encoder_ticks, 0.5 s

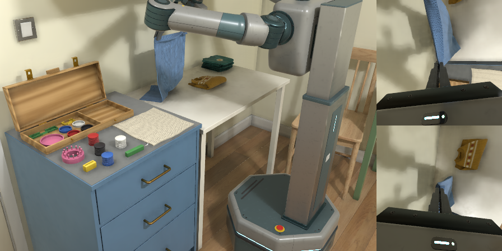R joints 108 7 -92 97 -98 88 0, 630 77 1103, 43 0 -90, -90 0 -43, 3. L joints 107 53 -90 117 82 -86 -26, 629 279 1101, 43 0 -90, -90 0 -43, 5. Torso joints 690. Base. Camera -596 1575 1548, 55 -69 -46, -78 -63 1
3277,2132,1006,3156,931,3053,2053,3,3261,2656,1023,3379,2978,1072,1747,5,690,0,0,2048

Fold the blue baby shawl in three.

3254,2135,1012,3222,968,3064,2115,1,3252,2684,1015,3446,3017,1051,1784,0,691,0,0,2048
